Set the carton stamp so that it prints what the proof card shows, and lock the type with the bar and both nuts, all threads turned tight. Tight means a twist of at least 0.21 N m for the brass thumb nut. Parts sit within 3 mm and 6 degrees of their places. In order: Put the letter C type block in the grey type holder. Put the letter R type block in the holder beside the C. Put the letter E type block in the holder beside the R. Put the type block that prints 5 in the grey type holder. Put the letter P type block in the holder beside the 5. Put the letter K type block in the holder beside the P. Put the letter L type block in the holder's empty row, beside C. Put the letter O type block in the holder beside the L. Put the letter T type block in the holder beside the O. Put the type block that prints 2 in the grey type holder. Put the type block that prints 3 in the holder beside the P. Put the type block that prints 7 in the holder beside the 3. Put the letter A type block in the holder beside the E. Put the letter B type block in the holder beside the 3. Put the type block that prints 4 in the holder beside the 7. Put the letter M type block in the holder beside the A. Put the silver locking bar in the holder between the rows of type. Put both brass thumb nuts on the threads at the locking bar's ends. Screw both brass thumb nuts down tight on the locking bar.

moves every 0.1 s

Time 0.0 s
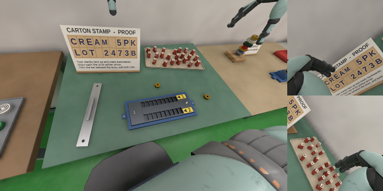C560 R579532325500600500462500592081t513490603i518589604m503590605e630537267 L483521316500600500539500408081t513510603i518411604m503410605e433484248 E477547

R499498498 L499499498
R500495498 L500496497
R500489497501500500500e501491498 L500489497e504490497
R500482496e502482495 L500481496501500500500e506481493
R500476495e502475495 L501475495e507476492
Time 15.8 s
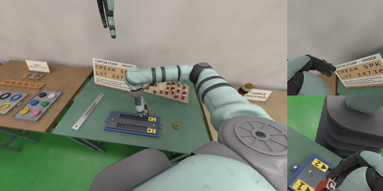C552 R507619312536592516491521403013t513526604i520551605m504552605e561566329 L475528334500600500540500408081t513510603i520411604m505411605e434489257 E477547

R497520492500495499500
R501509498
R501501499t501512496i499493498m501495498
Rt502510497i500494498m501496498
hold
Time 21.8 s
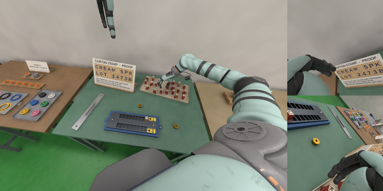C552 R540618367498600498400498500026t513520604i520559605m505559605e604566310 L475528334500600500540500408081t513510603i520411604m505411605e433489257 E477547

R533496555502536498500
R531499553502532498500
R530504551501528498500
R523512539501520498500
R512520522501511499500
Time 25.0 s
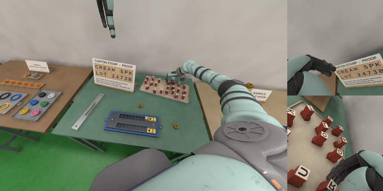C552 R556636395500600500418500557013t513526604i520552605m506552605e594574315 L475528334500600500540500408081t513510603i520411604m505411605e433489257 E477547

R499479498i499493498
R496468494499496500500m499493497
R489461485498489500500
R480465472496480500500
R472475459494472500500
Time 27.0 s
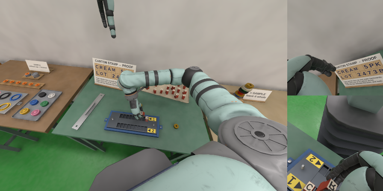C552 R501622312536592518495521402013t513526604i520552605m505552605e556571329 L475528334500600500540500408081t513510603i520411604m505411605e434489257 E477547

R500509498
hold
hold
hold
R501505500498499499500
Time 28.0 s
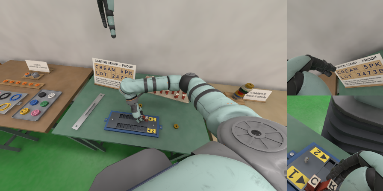C552 R502631312537592515498517402013t513526604i520552605m505552605e555576327 L475528334500600500540500408081t513510603i520411604m505411605e434489257 E477547

R498501498
R497500497
R496500497
R497500497500500501500
R501499499497501508500e513511495
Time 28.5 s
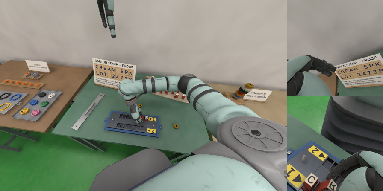C552 R501632311536592515498517402013t513526604i520552605m505552605e554577327 L475528334500600500540500408081t513510603i520411604m505411605e434489257 E477547

R505500501493503515500
R509501503491503519500
R510503503491502520500
R508504502492501516500
R505503502494500511500
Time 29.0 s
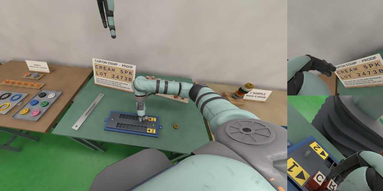C552 R504634313506600500491500400013t513526604i520552605m505552605e569587321 L475528334499600500540500408081t513510603i520411604m505411605e433489257 E477547

R501502501497500506500
R500501499
hold
hold
hold
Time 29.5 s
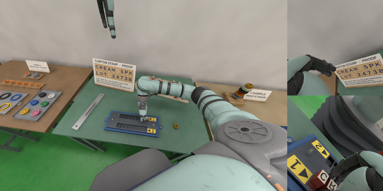C552 R504635313501600497491497400013t513526604i520552605m505552605e572588319 L475528334500600500540500408081t513510603i520411604m505411605e434489257 E477547

hold
Rt500507498i500496499m500497499
R499499499t501500500i500499500m500499500
Rt500499500i500501500m500501500
Rt500499500i500502500m500502500
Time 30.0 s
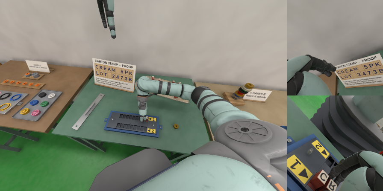C552 R504635313501600497491497400016t513524604i520553605m505553605e572588319 L475528334500600500540500408081t513510603i520411604m505411605e434489257 E477547

Rt500498500i500502500m500503500
Rt500498500i500503500m500503500
Rt500497500i500503500m500503500
Ri500503500m500503500
Rt500498500
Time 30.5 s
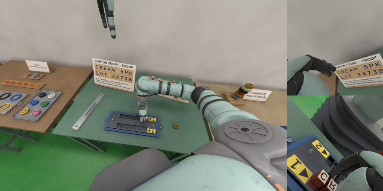C552 R504635313501600497491497400023t513521604i520557605m505557605e572588319 L475528334500600500540500408081t513510603i520411604m505411605e433489257 E477547

Ri500502500
R500492499i500501500m500501500
R500480499
R506473507500504501500
R516472521500512502500
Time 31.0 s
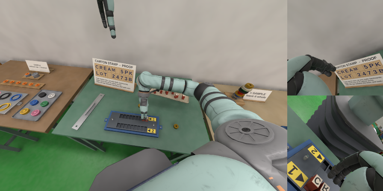C552 R506627316500600497486497401025t513521604i520559605m505559605e574584321 L475528334500600500540500408081t513510603i520411604m505411605e434489257 E477547

R527477534501520502500
R534485542502525503500e537489489
R537490546502529503500e536493485
R537493547503532503500
R537494547504533503500
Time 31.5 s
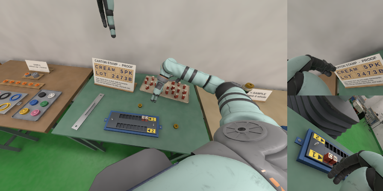C552 R523620338494600501443498418025t513521604i520558605m505559605e593577314 L475528334500600500540500408081t513510603i520411604m505411605e433489257 E477547

R537494547504535503500
R536494546505536503500
R536495547506536502500
R536495547505536501500
R536495547505535500500
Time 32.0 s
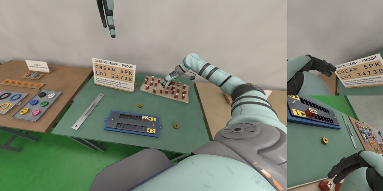C552 R545618368495599514403498478025t513521604i520558605m505559605e605573307 L475528334500600500540500408081t513510603i520411604m505411605e433489257 E477547

R536497547506533499500
R535497547506531499500
R534500546505528499500
R531505543504524498500
R524512532503517498500
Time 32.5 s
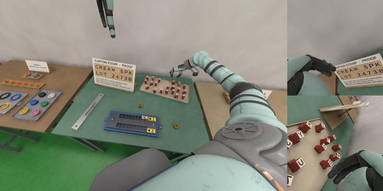C552 R564619393506597521404500529025t513521604i520558605m505559605e603572309 L475528334500600500540500408081t513510603i520411604m505411605e433489257 E477547

R512520517502509499500
R504518506
R500509500
hold
hold
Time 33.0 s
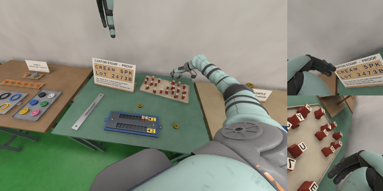C552 R567625397508597522406500533025t513521604i520559605m505559605e600576310 L475528334500600500540500408081t513510603i520411604m505411605e433489256 E477547

hold
R498504498
R497509497
R498514497501501499500
R498517498
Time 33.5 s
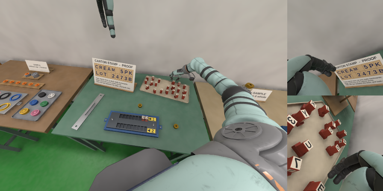C552 R566631396509597523406500534025t513521604i520558605m505559605e599578310 L475528334500600500540500408081t513510603i520411604m505411605e433489257 E477547

R499517498
R499513499
R499507499
hold
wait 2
Rt500504500i500495500m500495500
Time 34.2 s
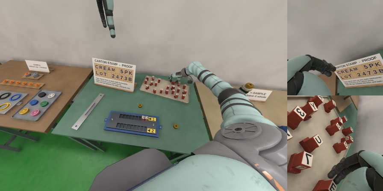C552 R566636396509597523406500534025t513521604i520559605m505559605e597581310 L475528334500600500540500408081t513510603i520411604m505411605e433489257 E477547

hold
Rt500504500i500494500m500495500
Rt500503500i500494500m500495500
Rt500503500i500494500m500495500
Rt500499500i500499500m501500500
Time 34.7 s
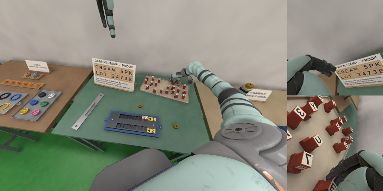C552 R566636396509597523406500534015t513524605i520551606m505552606e597581310 L475528334500600500540500408081t513510603i520411604m505411605e433489257 E477547

Rt501507498i499497498m500499498
Rt501514496i499495497m500496497
Rt502517495i499493497m499493497
Ri499492498
R500491499
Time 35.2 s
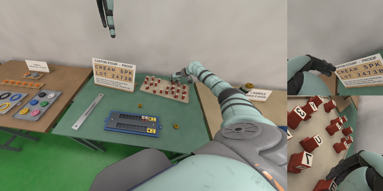C552 R566636396509597523406500534013t513526604i520551605m505552604e597581310 L475528334500600500540500408081t513510603i520411604m505411605e433489257 E477547

R500480499
R496469494499497500500
R489462486498492500500
R480465475497485499500
R470475464496479498500e508486498
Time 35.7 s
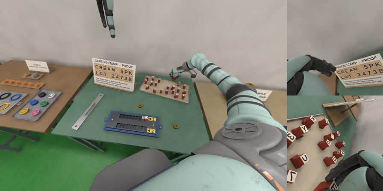C552 R561621391507597522403502522010t514528604i520548605m505552605e602574309 L475528334500600500540500408081t513510603i520411604m505411605e433489256 E477547

R463485456494475498500t500513496i499494498m500491497
R460490453494473498500
R460492452494470497500
R460493453494468495500
R460494453494467495500
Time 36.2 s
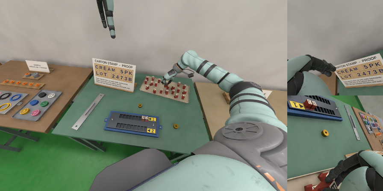C552 R541616366505599515405509470009t514528604i520547605m505552605e602571310 L475528334500600500540500408081t513510603i520411604m505411605e433489257 E477547

R459494452495467494500
R459494452496466493500t499513495
R459495451496466493500
R459496451497468493500
R459496452499469494500
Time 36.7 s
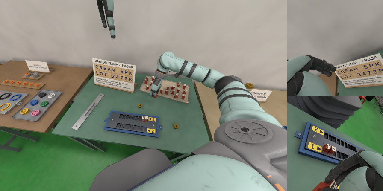C552 R520615341509599513442516420009t514528604i520547605m505552605e589572319 L475528334499600500540500408081t513510603i520411604m505411605e433489257 E477547

R459497452500470494500
R459498451500472494500
R462503453500475495500t498513496i499496499m500490496
R466510458501479496500
R475517469501486497500
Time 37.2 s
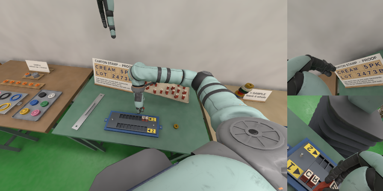C552 R500617316512597520489521403009t514528604i520547605m505552606e566574327 L475528334500600500540500408081t513510603i520411604m505411605e434489257 E477547

R488522483500493499500
R497519494
R500508498t498511496i499498499m500491496
R500500499500500500500t498508497i499499499m500492496
hold
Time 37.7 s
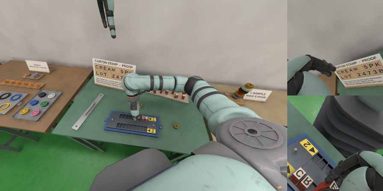C552 R496624312512597521496521402009t513527604i520547605m505552606e561579325 L475528334499600500540500408081t513510603i520411604m505411605e433489257 E477547

hold
R500499500496495499500
R501500500492490497500
R502499500491488495500
R502499500492489495500
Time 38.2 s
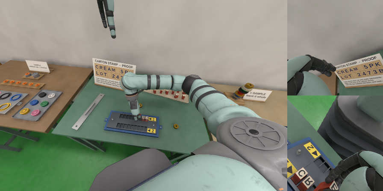C552 R497625312514598513508512401010t513527604i520547604m505552605e557577326 L475528334500600500540500408081t513510603i520411604m505411605e434489257 E477547

R501499500495494497500
hold
hold
hold
Ri500499500
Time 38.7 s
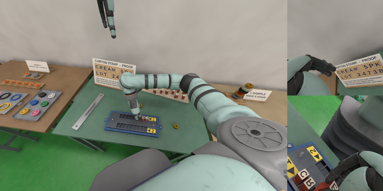C552 R497625312516598509514507401010t513527604i520547604m505552605e556577327 L475528334500600500540500408081t513510603i520411604m505411605e434489257 E477547

hold
R500499499500499500500
hold
hold
R500505499501500499500e497507498
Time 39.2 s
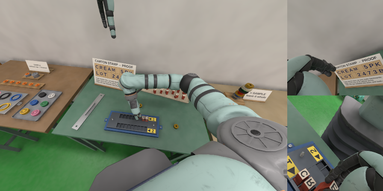C552 R497625312516598509515507401010t513527604i520547605m505552605e556577327 L475528334500600500540500408081t513510603i520411604m505411605e434489257 E477547

R501511499501500498500e496511497
R501512500501500498500
R502510500
R501506499
R500503499
